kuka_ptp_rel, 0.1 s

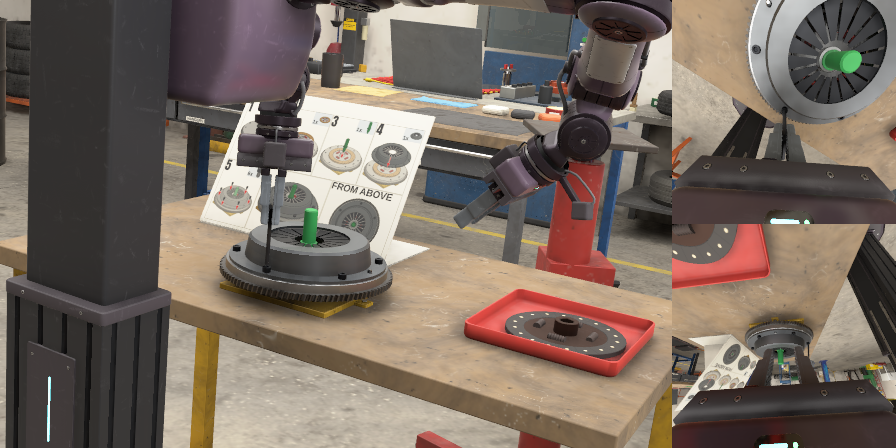R joints 77 91 -101 114 -51 32 25, 351 -271 988, 0 70 -71, -100 0 0, 30. L joints 93 17 -114 123 -63 -5 47, 266 15 941, -11 -7 -99, 55 -83 0, 5. Torso joints 822. Base. Camera -891 -815 1296, 83 51 -24, 54 -84 9

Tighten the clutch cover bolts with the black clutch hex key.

L: PTP_REL {A1 -0.21, A2 0.07, A3 -0.16, A4 -0.19, A5 0.12, A6 -0.13, A7 -0.04}
L: GRIP(0.0)
